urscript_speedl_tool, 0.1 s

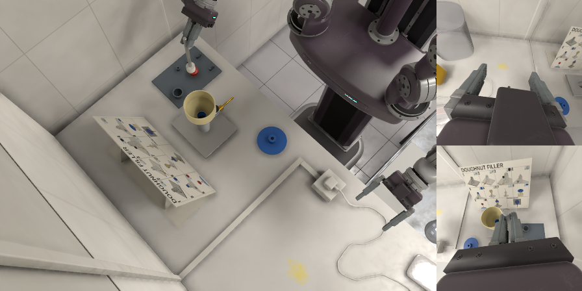R -146 1112 726, -46 66 -60, -79 1 61, 11. L 378 1155 198, -68 53 -51, -59 0 80, 94. Base. Camera 1506, -4 95 32, 100 4 0

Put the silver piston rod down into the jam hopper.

speedl(in_tool([0.070, -0.122, 0.079, 0.00, 0.00, 0.00]), a=5) # right
rq_move(255) # right
speedl(in_tool([0.000, 0.000, 0.000, 0.00, 0.00, 0.00]), a=5) # left
rq_move(0) # left
set_base([0.000, 0.000, 0.00])
